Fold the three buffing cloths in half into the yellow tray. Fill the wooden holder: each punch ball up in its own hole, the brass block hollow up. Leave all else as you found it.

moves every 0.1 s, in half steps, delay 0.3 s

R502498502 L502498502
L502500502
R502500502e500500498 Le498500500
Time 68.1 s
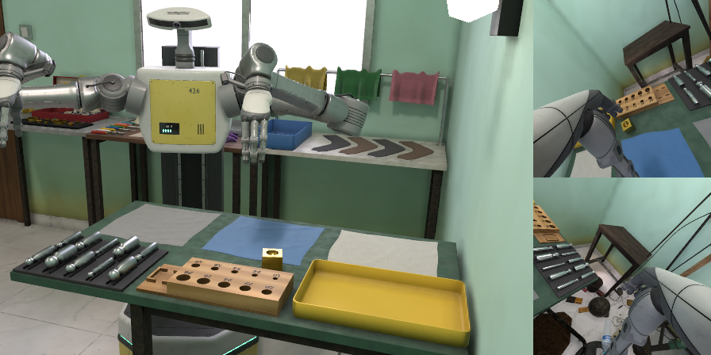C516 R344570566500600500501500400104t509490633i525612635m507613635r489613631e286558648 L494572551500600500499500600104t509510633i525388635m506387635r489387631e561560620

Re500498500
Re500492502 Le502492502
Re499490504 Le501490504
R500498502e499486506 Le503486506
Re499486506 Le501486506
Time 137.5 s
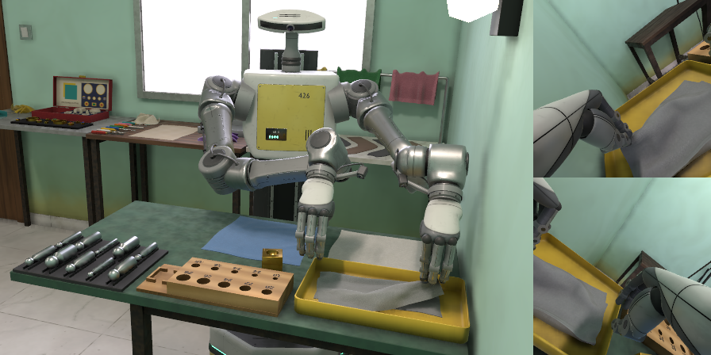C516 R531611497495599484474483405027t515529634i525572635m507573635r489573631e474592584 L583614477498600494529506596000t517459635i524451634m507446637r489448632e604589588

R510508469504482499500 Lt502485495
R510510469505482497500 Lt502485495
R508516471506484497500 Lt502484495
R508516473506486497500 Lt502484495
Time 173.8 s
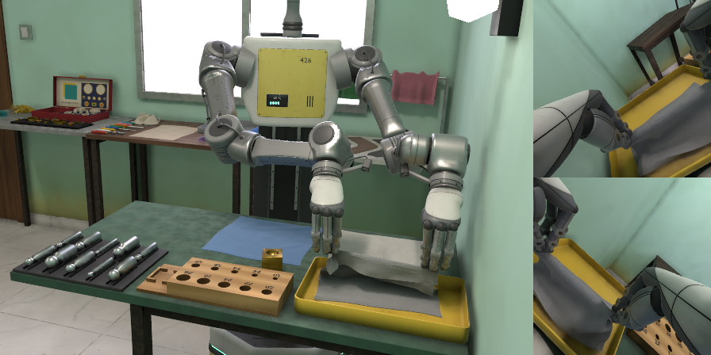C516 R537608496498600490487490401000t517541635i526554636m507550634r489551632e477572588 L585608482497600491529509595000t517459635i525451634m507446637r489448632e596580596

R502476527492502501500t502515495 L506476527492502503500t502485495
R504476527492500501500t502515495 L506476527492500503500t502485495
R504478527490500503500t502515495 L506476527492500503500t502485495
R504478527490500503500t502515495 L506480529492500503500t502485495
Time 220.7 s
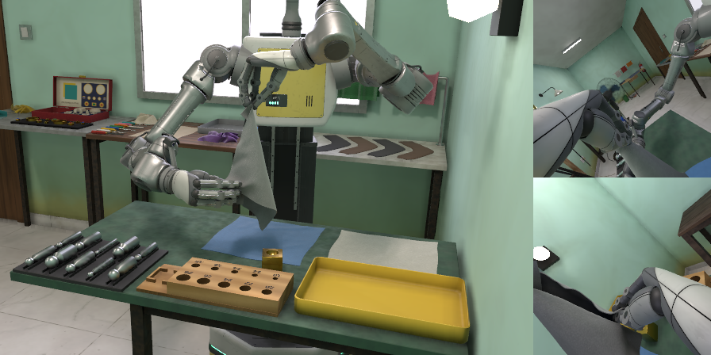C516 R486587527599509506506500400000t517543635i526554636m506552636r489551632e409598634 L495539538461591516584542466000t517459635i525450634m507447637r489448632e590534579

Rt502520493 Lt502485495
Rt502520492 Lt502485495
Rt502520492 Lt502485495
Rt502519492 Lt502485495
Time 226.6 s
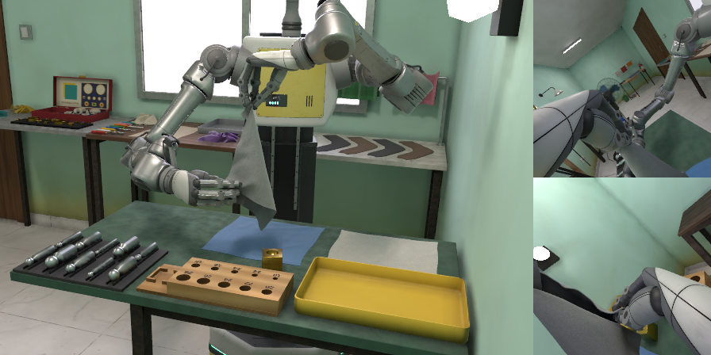C516 R486587527599509506506500400000t517543635i526554636m506552635r489551632e409598634 L495539538461591516584542466000t517459635i525450634m507447637r489448632e590534579

Rt502519492 Lt502485495
Rt502519492 Lt502485495
Rt502519492 Lt502485495
Rt502520493 Lt502485495
Rt502520493 Lt502485495
Rt502520493 Lt502485495
Rt502520493 Lt502485495
Rt502519493 Lt502485495
Rt502519492 Lt502485495
Rt502519492 Lt502485495
Rt502519493 Lt502485495
Rt502520493 Lt502485495
Rt502520493 Lt502485495
Rt502520493 Lt502485495
Rt502520493 Lt502485495
Rt502519492 Lt502485495
Rt502519492 Lt502485495
Rt502519492 Lt502485495
Rt502520493 Lt502485495
Rt502520493 Lt502485495
Rt502520493 Lt502485495
Rt502520493 Lt502485495
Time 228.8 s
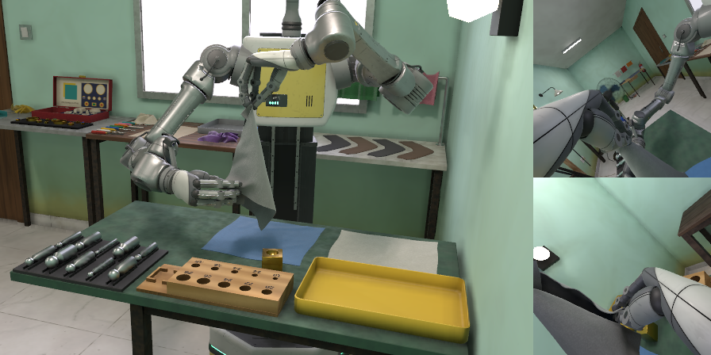C516 R486587527599509506506500400000t517543635i526555636m506552636r489551632e409598634 L495539538461591516584542466000t517459635i525450634m507447637r489448632e590534579

Rt502520493 Lt502485495
Rt502519492 Lt502485495
Rt502519492 Lt502485495
Rt502519492 Lt502485495
Rt502520493 Lt502485495
Rt502520493 Lt502485495
Rt502520493 Lt502485495
Rt502520493 Lt502485495
Rt502519493 Lt502485495
R497498504500502502500t502519492 L501498504500498500500t502485495
R491498505499502504500t502519492 L500500502500494500500t502485495
R485496506499502508500t502519493 L498502502500490500500t502485495
R483494506499502510500t502520493 L498502502500488500500t502485495
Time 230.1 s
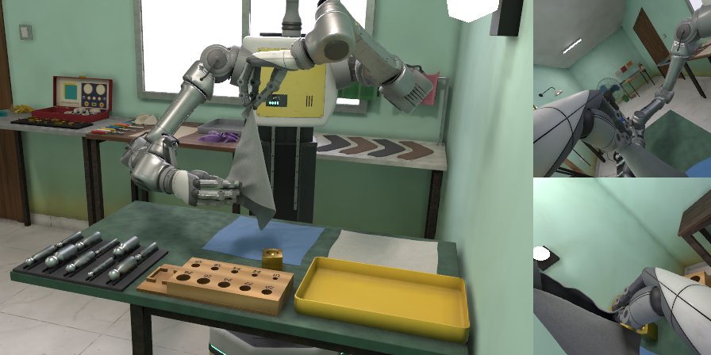C516 R486587527599509505506500400000t517543635i526555636m506552636r489551632e409598634 L495539538461591516584542466000t517459635i525450634m507447637r489448632e590534579

R479494507498504512500t502520493 L498502502498486500500t502485495e514498500
R477494509500504512500t502520493 L496502501498484500500t502485495
R473494508500504514500t502519492 L494502501498480500500t502485495
R469494508498506516500t502519492 L494506501500478500500t502485495
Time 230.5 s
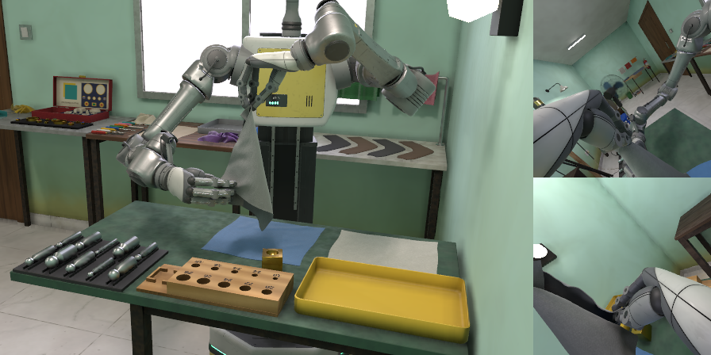C516 R482587528599514504504500400000t517543635i526555636m506552636r489551632e406596635 L494540538460591513587542473000t517459635i525450634m507447637r489448632e592535579

R464492509497506520500t502519492 L494506499500476500500t502485495
R464490511497506522500t502520493 L494508499500474498500t502485495
R462488511497506522500t502520493 L492508497498470498500t502485495
R462488511499508524500t502520493 L492510497498470498500t502485495
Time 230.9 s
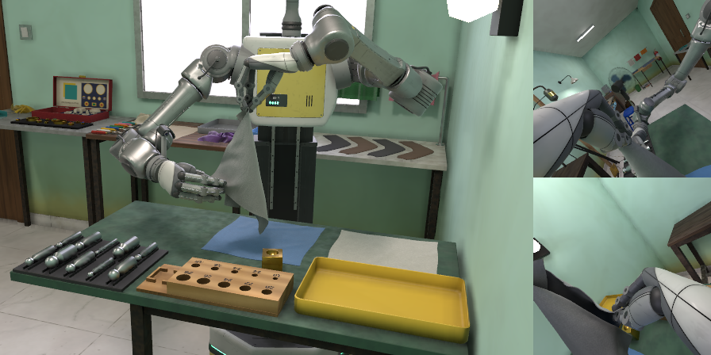C516 R477587529597523500501499400000t517543635i526554636m506552635r489551632e400592637 L492541537460591508590541483000t517459635i525450634m507447637r489448632e596536580

R464486511499508524500t502520492 L494508497498468500500t502485495
R466486511496508526500t502520492 L494508497500468500500t502485495
R466486511496508526500t502520492 L494508497500468500500t502485495
R466482509496506526500t502520493 L494510497500468498500t502485495
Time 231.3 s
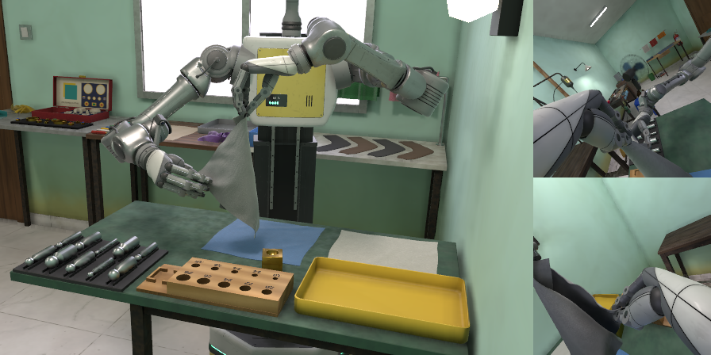C516 R468586530592538495496498400000t517543635i526555636m506552635r489551632e394587640 L490543536461592500592539501000t517458635i525450634m507447637r489448632e601536581

R468480510497506524500t502520493 L494510497498468498500t502485495
R470478510497506524500t502520493 L497508495498468498500t502485495
R472478510496508526500t502519492 L497508495500468500500t502485495
R477476509496508526500t502519492 L496510497500468498500t502486495
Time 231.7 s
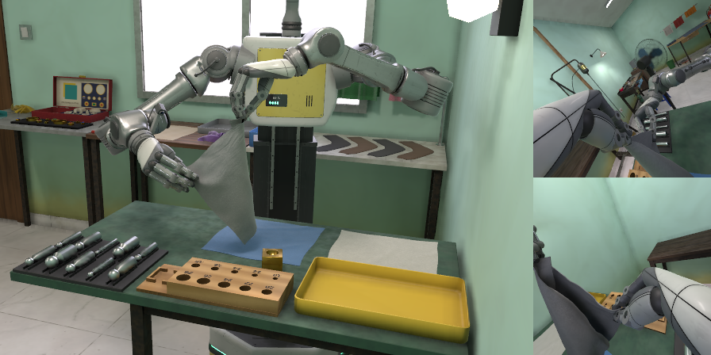C516 R461584532584554490491495401000t517543635i526555636m506552635r489551632e388582642 L489545534463592491590538522000t517458635i525450634m507447637r489448632e604537581

R479476509496506526500t502519492 L496510497500468498500t502486495
R483478508499506524500t502520493 L497510495500468498500t502486495
R485476508498506526500t502520493 L497510494500466498500t500498500i500496501m500496500r500496500
R487476506496506526500t502520493 L499508494500466498500e476512497
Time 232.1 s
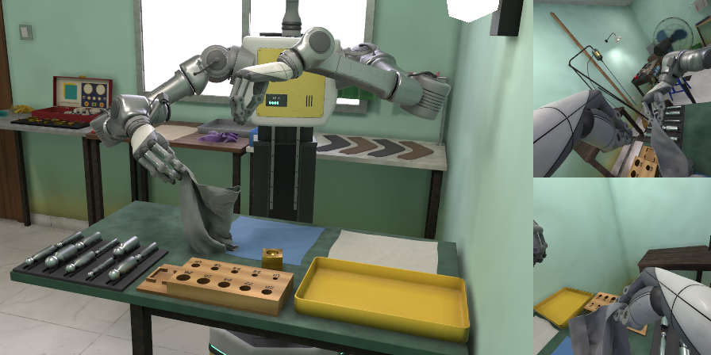C516 R454580533572567484487490401000t517543635i526555636m506552635r489551632e385576644 L488548533467593484583537542000t517458635i525450634m507449636r489448632e603539582

R489474507496506526500t502520492 L501508492500468498500i500496501
R491474507497506524500t502520492 L503508492500468498500t501496499
R493472507496504526500t502520492 L503508492500468498500
R493472505496504526500t502519493 L505510493500468498500
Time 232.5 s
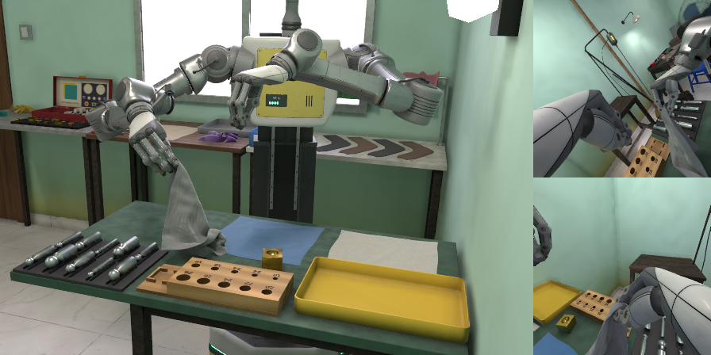C516 R450576534558579480485486402000t517543635i526555636m506552635r489551632e382571642 L487550531473594477571535561000t517459636i525449635m507447635r489446632e599543581

R497472504496506526500t502520493 L505510491500468498500
R501472504498506526500t502520493 L505510491500468498500t501496499
R503472505498504526500t502520492 L505508491500468498500
R506472503499502524500t502519492 L505508491500468498500t501497499
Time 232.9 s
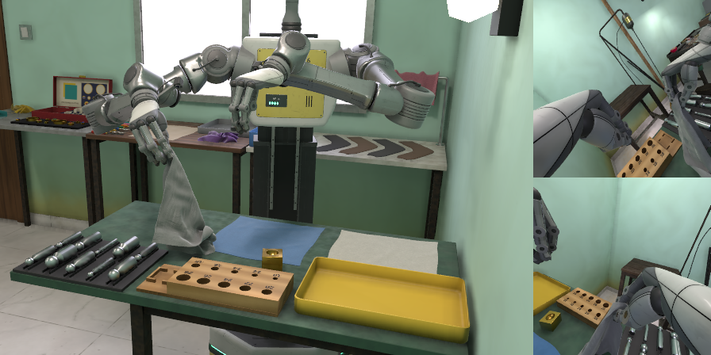C516 R447571535541588475484480403000t517543635i526555636m506551635r489551632e381566639 L488552528480594472554534577000t517458635i524448635m507445636r489444632e594545581

R508474503497504524500t502519492 L505508493502470498500
R508474501497504522500t502519493 L507508493502472498500
R510476501497502520500t502520493 L507508493500474498500
R510478501499502520500t502520493 L507506493500476498500
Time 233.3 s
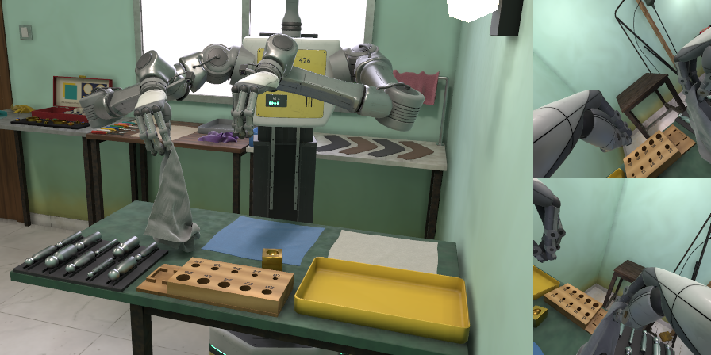C516 R446566535524593473485476404000t517543635i526555636m506551635r489551632e381560634 L489554525487594469536533587000t517458635i524448635m507445636r489444632e588546580

R508480503499502518500t502520493 L505504495500478500500e476494499
R508480503498502516500t502520493 L507504495500480500500
R508484501498502514500t502519493 L507504495500484500500
R510484501498502512500t502519493 L506504497502486498500
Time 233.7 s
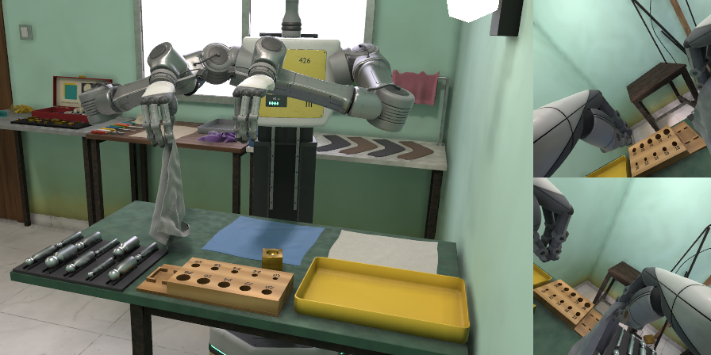C516 R447562535510595471486472405000t517543635i526555636m506551635r489551632e382556628 L490556524493595469520532593000t517459635i524448635m507445636r489444632e582547580

R508488501499500510500t502519492 L506502497500488498500i501497500
R508488501499500508500t502519492 L505500497500488500500i501497500
R508492501501500506500t502519493 L504500499500492500500i501496500
R506492503499500504500t502520493 L504500501500494500500
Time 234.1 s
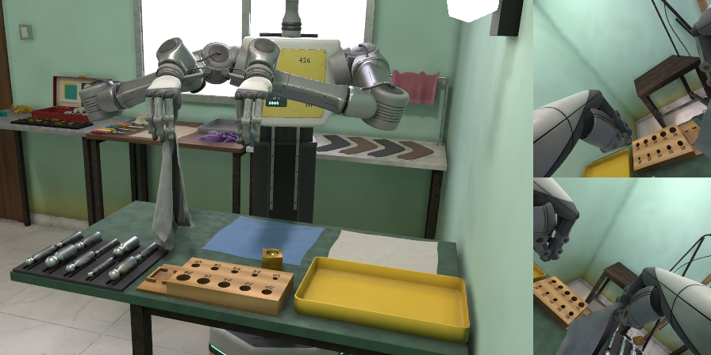C516 R448559534500595470488470405000t517543635i526555636m506551635r489551632e384554623 L491558522497595469509531595000t517459635i524448635m507445636r489444632e578546580

R504494503t502520493
R502496502500500502500t502520493 L502498502
Rt502519493
Rt502519493
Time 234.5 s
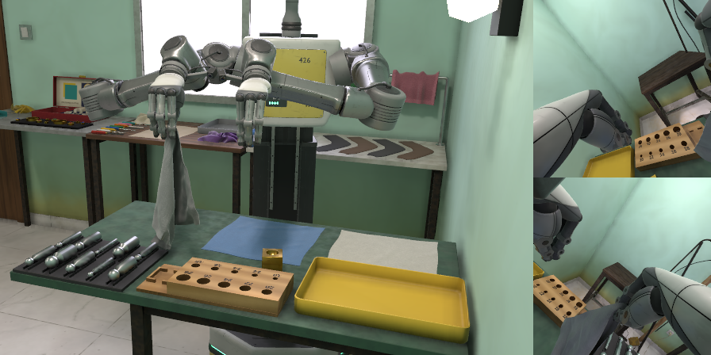C516 R448558534497595469489469406000t517543635i526555636m506551635r489551632e385552621 L492558521499595469503531595000t517458635i525448635m507445636r489444632e576546580

R504498503t502519493
Rt502519493
Rt502519493
Rt502519493
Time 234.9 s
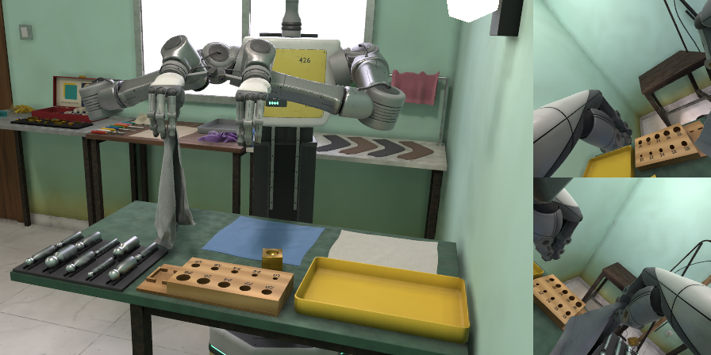C516 R448558534496595470489469405000t517543635i526555636m506551635r489551632e385552621 L492558521499595469503531595000t517458635i525448635m507445636r489444632e576546580

Rt502519493
Rt502519493
Rt502519493
Rt502519493
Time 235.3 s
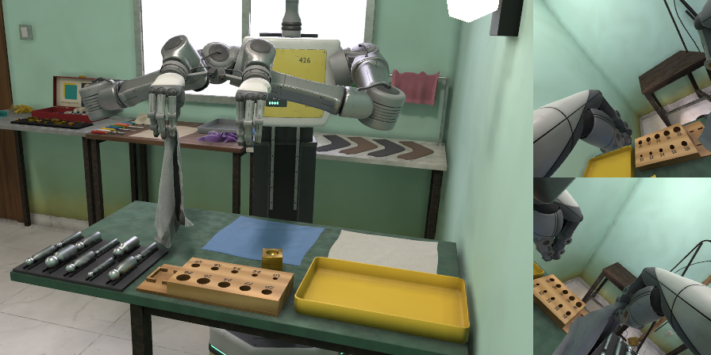C516 R448558534496595470489469405000t517543635i526555636m506551635r489551632e386552621 L492558521499595469503531595000t517458635i525448635m507445636r489444632e576546580

Rt502519493 Lt501498498
Rt502519493 Li501496500
Rt502519493 Lt501497498i501496500m500501499
Rt502519493 Lt501494498i501498500
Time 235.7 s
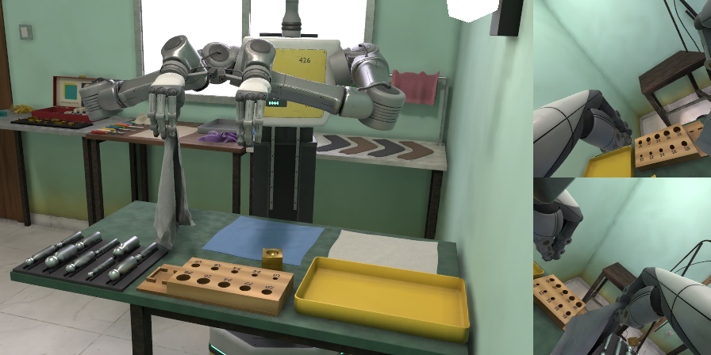C516 R448558534496595470489469405000t517543635i526555636m506551635r489551632e386552621 L492558521499595469503531595000t517458635i525448635m507445636r489444632e576546580

Rt502519493 Lt501494499
Rt502519493
Rt502519493 Li500497500
Rt502519493 Li500497500
Rt502519493 Lt501496499i501497500
Rt502519493 Lt501496498i501497500
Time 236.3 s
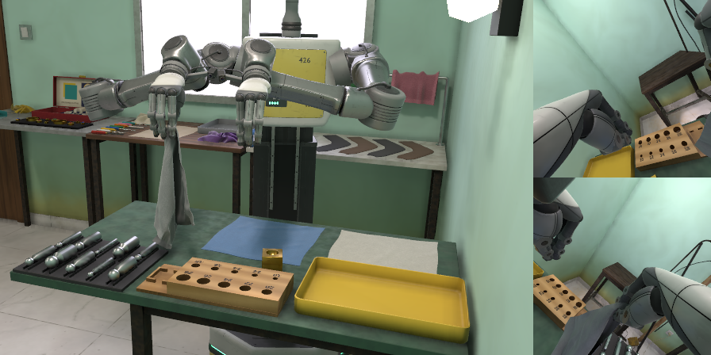C516 R448558534496595470489469405000t517543635i526555636m506551635r489551632e386552621 L492558521499595469503531595000t517458634i525448635m507446635r489444632e576546580

Rt502519493 Li501497500
Rt502519493 Li501497500
Rt502519493 Li501497500
Rt502519493 Li501497500
Rt502519493 Li501497500
Rt502519493 Li501497500
Rt502519493 Li501497500
Rt502519493 Li500497500
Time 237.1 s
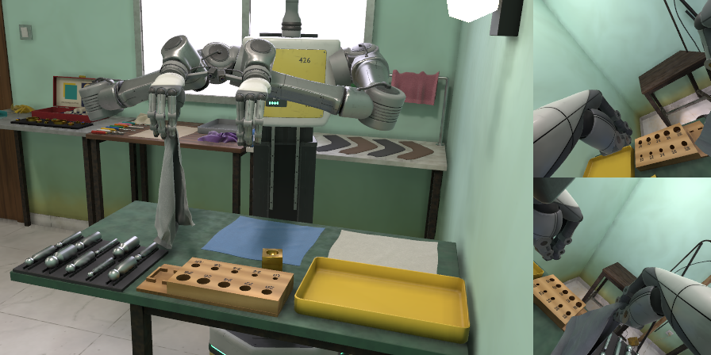C516 R448558534496595470489469405000t517543635i526555636m506551635r489551632e386552621 L492558521499595469503531595000t517458634i525448635m507446635r489444632e576546580

Rt502519493 Li500497500
Rt502519493 Li501497500
Rt502519493 Lt501496499i501497500
R502496502t502519493 L504498503502500502500t500499499i501494501m500498500r500498500
R501494504500498500500t502519493 L506500503501500504500t499508500i502486502m500489501r500490500
R499490504500494500500t502519493 L510504501501502508500t497518500i503477502m499486500r500483500
R499488506500492500500t502519493 L512506502503504510500t497520500i502476500m499483500r500480500
R497486506500490500500t502519493 L514506502504504513500t498514500i499484499m500485500r500487500
R495484505500488500500t502519493 L516508500504504517500t499506500r500493500
R493482505500486500500t502519493 L518510501505506519500t500501500i498499499
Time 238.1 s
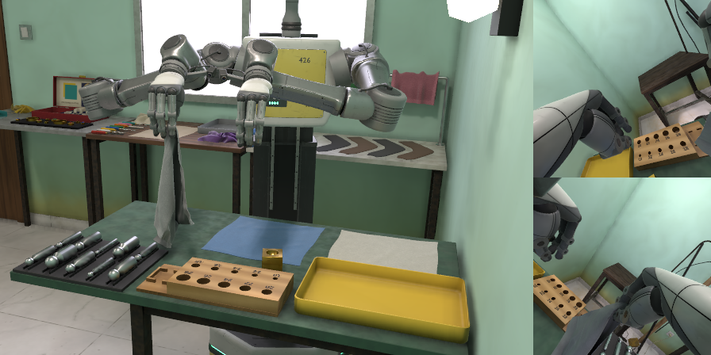C516 R448557534497595470491469405000t517543635i526555636m506551635r489551632e385552621 L492559521496595470503530595012t516465634i527436637m507437635r489436632e577547580

R493478505498484500500t502519492 L520514501505506521500
R495476507498482500500t502519492 L522514499507508525500t500499500
R495476507500480500500t502519493 L522516499508508527500
R493476507500478500500t502520493 L522518501508510529500t500499500i500501500e546540521
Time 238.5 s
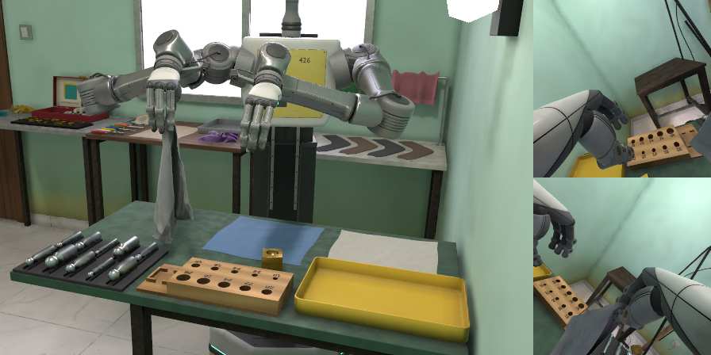C516 R447555535499595470498470405000t517543635i526555636m506551635r489551632e382549624 L494561521485595473503527596040t514478634i526421636m507423635r489422632e583552582

R493476507500478500500t502520493 L520518501508510529500t500499500
R493478507498480498500t502520493 L518518501508510529500
R493480505500480498500t502519492 L516518502508510529500
R493484505500480500500t502519492 L514520502508510531500
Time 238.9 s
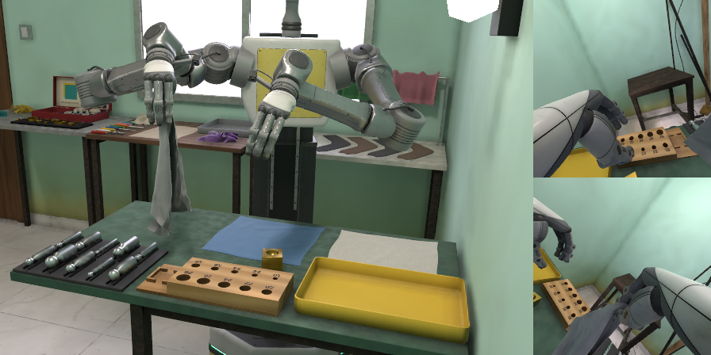C516 R446550536503595470512469406000t517543635i526555636m506551635r489551632e379545629 L498564521467592480504523597039t514477634i525421636m507422635r489422632e592561585

R495484505500480500500t502519492 L512522504508512529500
R497486506500480500500t502520493 L510520503508512529500
R497486506500480500500t502520493 L507518505508512529500
R497486506500482500500t502520493 L505520505510512530500
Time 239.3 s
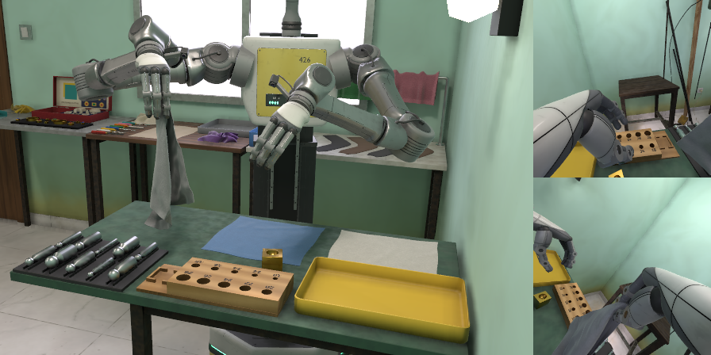C516 R444547537508595470525469408000t517543635i526554636m506551635r489551632e376540634 L499568521447584488507518598038t514477634i525422635m507422635r489422632e599569591

R497488506500482500500t502520492e495482507 L505520505510512528500
R497488504500482500500t502519492 L503520505513514526500
R497488506500482500500t502519492 L501520504513514526500
R497486504498484500500t502519493 L501520504513514526500e515506510
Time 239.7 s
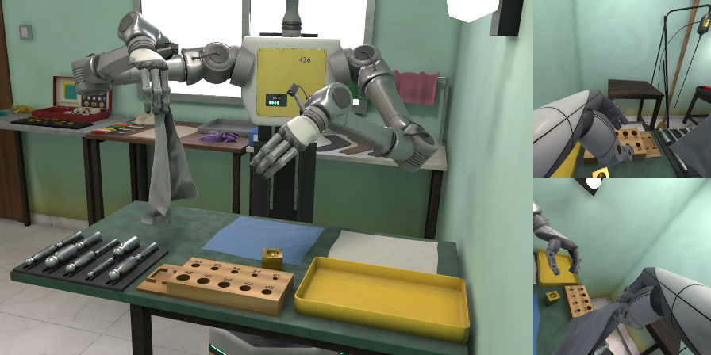C516 R443544537512595472538470413000t517543635i526555636m506551635r489551632e374537636 L500572522431572499513514598038t514477634i525422635m507422635r489422632e604577596

R497488504498484500500t502520493 L499520506513514526500
R497490506500484498500t502520493 L499518506513516526500
R497492506500484498500t502520493 L497520506513516524500
R499492504500484500500t502519492 L495518505513516522500
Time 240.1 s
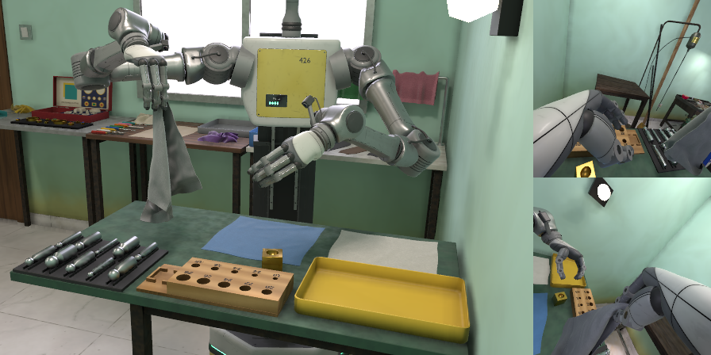C516 R442542538515595473548469418000t517543635i526554636m506551635r489551632e373534638 L499576523419558512520508598038t514477634i525422635m507422635r489422632e607581599

R501492504500484500500t502519492 L493516505513516522500
R501492504500486500500t502519492 L493514505511514520500
R501494504500488500500t502520493 L493514507510512518500
R501496504500490500500t502520493 L493512507508512515500
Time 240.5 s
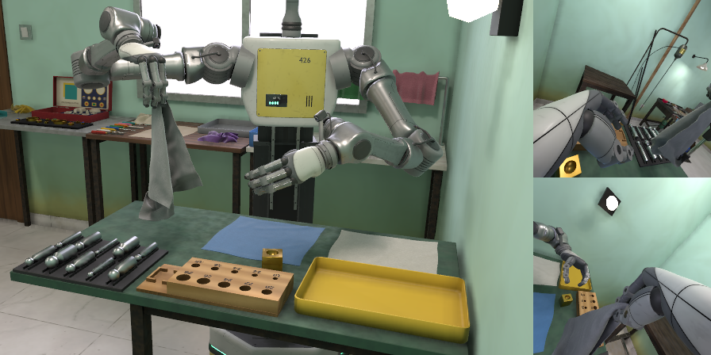C516 R442541538519595475557469424000t517543635i526555636m506552635r489551632e373533639 L498580525413542526530504595038t514477634i525422635m507422635r489422632e609581600

R501496504500492500500t502520493 L493510505508510513500
R502498502500494500500t502519493 L493508505507510511500
R502498502500494500500t502519493 L495506505507508509500
Rt502519493 L495502505505506507500
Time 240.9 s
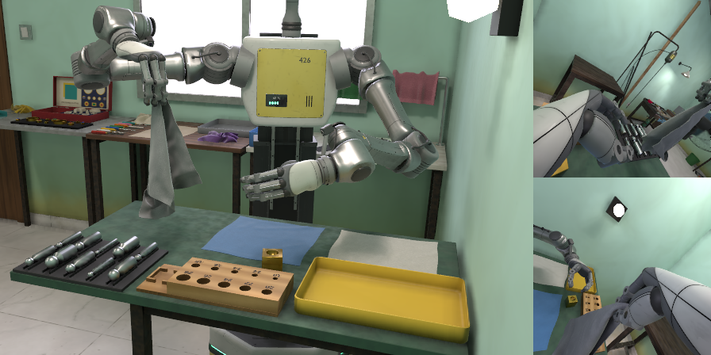C516 R442540539521595477564469430000t517543635i526555636m506552635r489551632e373533638 L496582526411528537539501592038t514477634i525422635m507422635r489422632e605582600

R501496504500496500500t502519493 L497502506503504506500
Rt502519493
Rt502519493
Rt502519493 L502498502500502500500
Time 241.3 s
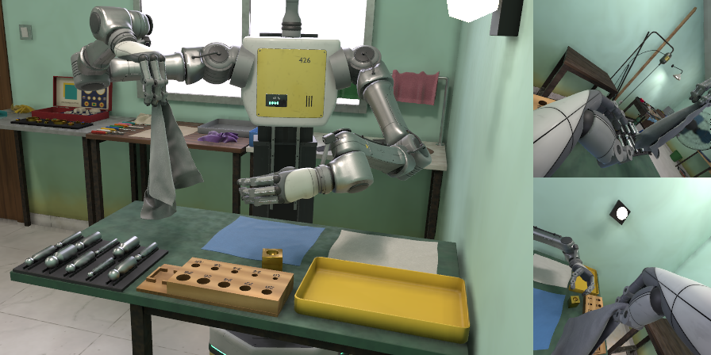C516 R442540539522595478567469432000t517543635i526555636m506552635r489551632e374533637 L494584526412519543544500590038t514477634i525422635m507422635r489422632e601584600

Rt502519493
Rt502519493 L502498502500500500500
Rt502519493 L497496504t500497500i500504500m500503500r500504500
Rt502519493 L493492507499498496500t501496500m500504500
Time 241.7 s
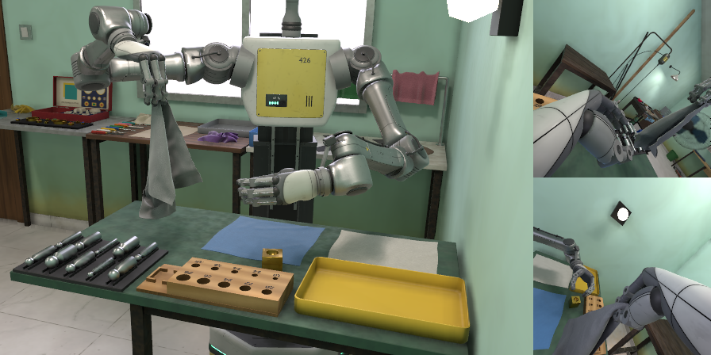C516 R442540539522595478567469433000t517543635i526555636m506552635r489551632e374533637 L494584527412518545545500589038t514477634i525422635m507422635r489422632e600585600

Rt502519493 L484488512495498491500
Rt502519493 L476484515493498489500t500499500m500501500
Rt502519493 L467484520494498487500t500495499i499504499m500501499
R502498502t502519493 L460482523492498485500t500499500i500501500m500501500
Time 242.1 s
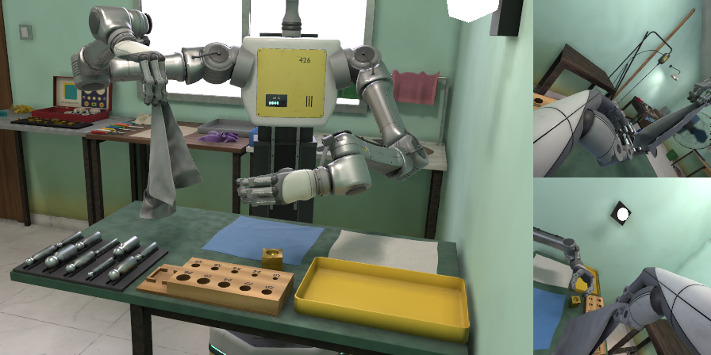C516 R442540539522595478567469433000t517543635i526555636m506552635r489551632e374533637 L493584527412518544545500589033t514475634i525425636m507425635r489425632e600584600

Rt502519493 L456482524492498485500t500499500i500502500e495472481
Rt502519493 L454486526492498485500t500496499i500503499m500502500
Rt502519493 L454490526494498487500t500501500i500499500m499500500
Rt502519493 L454492528495498489500t500501501m500499500
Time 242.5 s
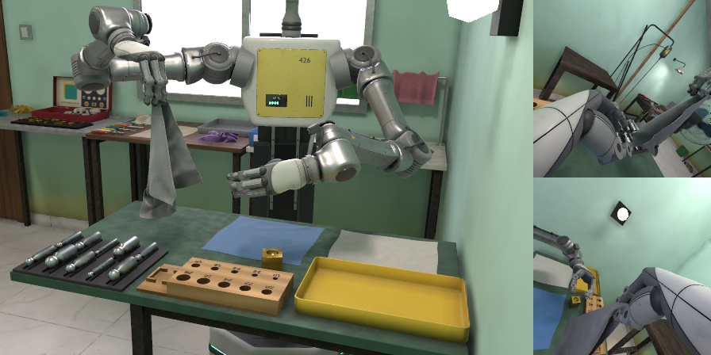C516 R442540539522595478567469433000t517543635i526555636m506552635r489551632e374533637 L487581530414529542544500590027t515471633i525428635m507427635r489426632e601581597

Rt502519493 L454494526495498493500
Rt502519493 L454496526
Rt502519493 L456502524
Rt502519493 L461506521500500500500
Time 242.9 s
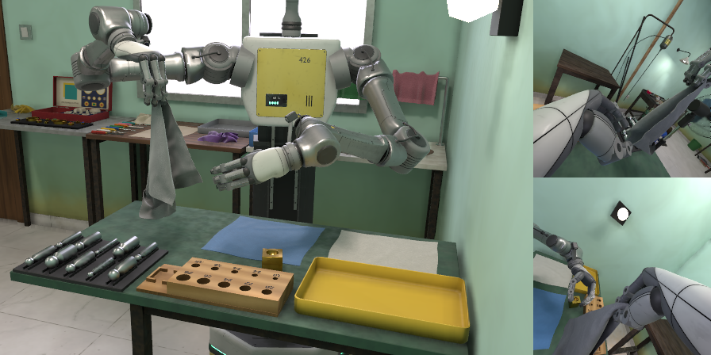C516 R442540539522595478567469433000t517543635i526555636m506552635r489551632e374533637 L477580535417539540543499590027t515471634i525428635m506427635r489426632e597578595

Rt502519493 L467512520
Rt502519493 L471512518
Rt502519493 L476514515
Rt502519493 L478512513
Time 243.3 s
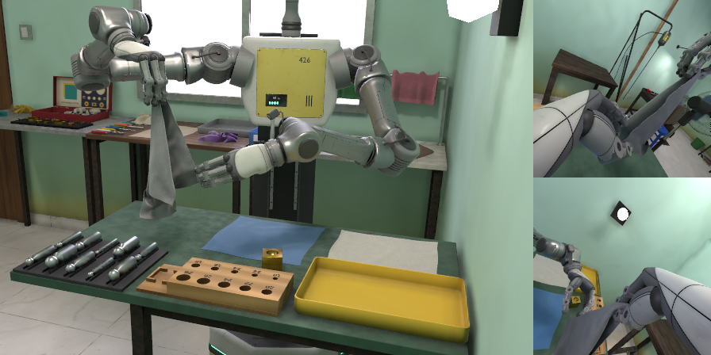C516 R442540539522595478567469433000t517543635i526555636m506552635r489551632e374533637 L468581539417540539542500591029t515472634i525427635m507426635r489426632e591580595

Rt502519493 L482512512
Rt502519493 L486510510
Rt502519493 L491506509
Rt502519493 L493504507
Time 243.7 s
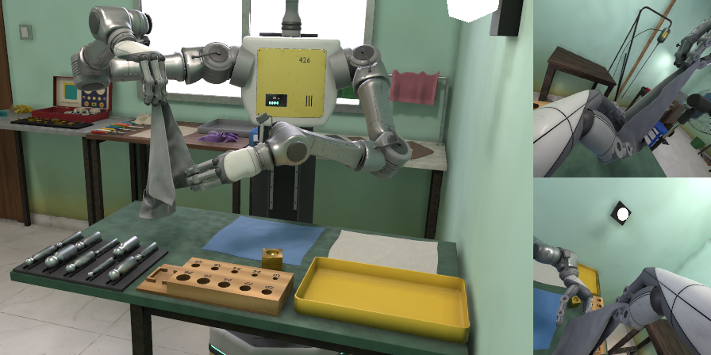C516 R442540539522595478567469433000t517543635i526555636m506552635r489551632e374533637 L462584542417541539543500590029t515472634i525427635m507426635r489426632e586582596

Rt502519493
Rt502519493 L499500504
Rt502519493
Rt502519493
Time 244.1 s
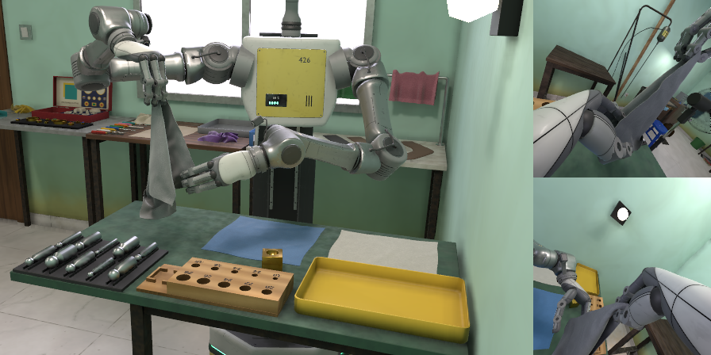C516 R442540539522595478567469433000t517543635i526555636m506552635r489551632e374533637 L459586543417540539542500591029t515472634i525427635m507426635r489426632e584584597

Rt502519493
Rt502519493
Rt502519493
Rt502519493 Lt500498500i500501500m500501500r500502500
Rt502519493 Lt501494500i500504500m500505500r500506500
Rt502519493
Rt502519493 Lt501495500i500505500m500505500r500506500
Rt502519493 Lt501495500i500505500m500505500r500506500
Rt502519493 Lt501496500i500505500m500505500r500506500
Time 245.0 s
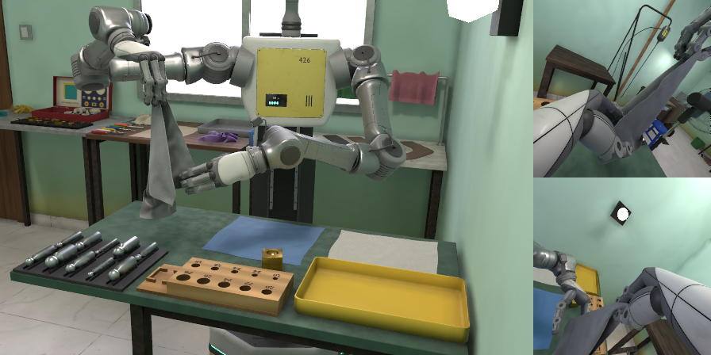C516 R442540539522595478567469433000t517543635i526555636m506552635r489551632e374533637 L459586543417540539542500591026t515470634i525428635m507428635r489428632e584584597

Rt502519493 Lt501496500i500505500m500505500r500506500
Rt502519493 Lt501496500i500505500m500505500r500506500
Rt502519493 Lt501496500i500505500m500505500r500506500
Rt502519493 Lt501496500i500505500m500505500r500506499
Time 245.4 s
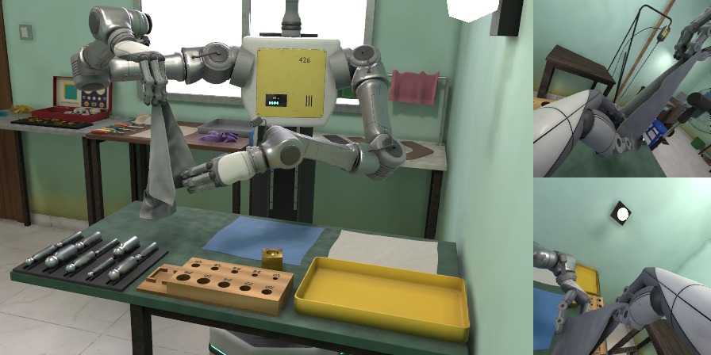C516 R442540539522595478567469433000t517543635i526555636m506552635r489551632e374533637 L459586543417540539542500591013t516463634i525434635m507434635r489436632e584584597

Rt502519493 Lt501496500i500505500m500505500r500506499
Rt502519493 Lt501496500i500505500m500505500r500506500
Rt502519493 Lt501496500i500506500m500505500
Rt502519493 Lt501494500i500506499m500506500
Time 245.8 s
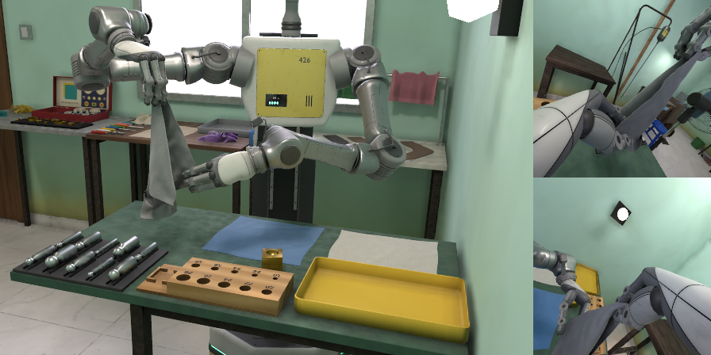C516 R442540539522595478567469433000t517543635i526555636m506552635r489551632e374533637 L459586543417540539542500591002t517459634i525440636m507440635r489443632e584584597

Rt502519493 Lt501493499i499506498
Rt502519493 Lt501493498m500503498
Rt502519493 Lt502485495i497509497m499506497
Rt502519493 Lt503479493i496512496m499508496
